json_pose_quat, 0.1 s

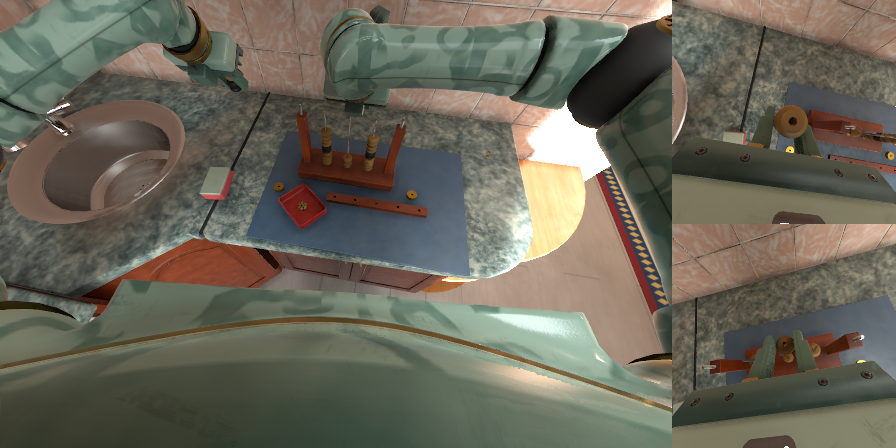R 554 -14 240, 66 -8 -75, -12 -99 0, 25. L 565 253 263, 54 -6 -84, -11 -99 -1, 26. Base. Camera 101 5 559, 44 3 -90, 7 -100 0
{"right": {"position": [0.554, -0.014, 0.240], "rotation": [0.021, 0.933, -0.057, 0.354], "gripper": 0.025}, "left": {"position": [0.565, 0.253, 0.263], "rotation": [0.013, 0.957, -0.056, 0.285], "gripper": 0.026}, "base": [0.000, 0.000, 0.000]}

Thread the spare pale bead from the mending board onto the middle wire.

{"right": {"position": [0.549, 0.001, 0.237], "rotation": [0.019, 0.933, -0.056, 0.354], "gripper": 0.020}, "left": {"position": [0.565, 0.252, 0.263], "gripper": 0.020}}
